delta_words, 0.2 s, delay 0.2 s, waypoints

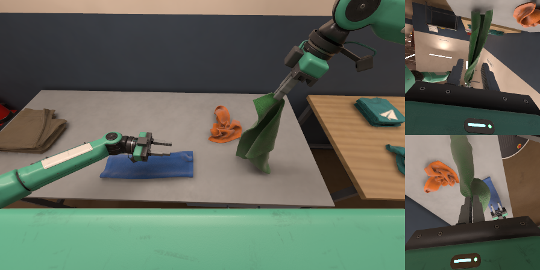R 217 283 344, -28 96 0, -30 -8 -95, 4. L -141 539 316, 99 17 -1, 1 1 100, 36. Base. Head 0 54. Camera 1538, 0 81 58, 100 0 0

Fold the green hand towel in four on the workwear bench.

R left 47 up 61 near 8 tipaway 2 ccw 7 tipleft 5 close 4 L left 1 B500500500
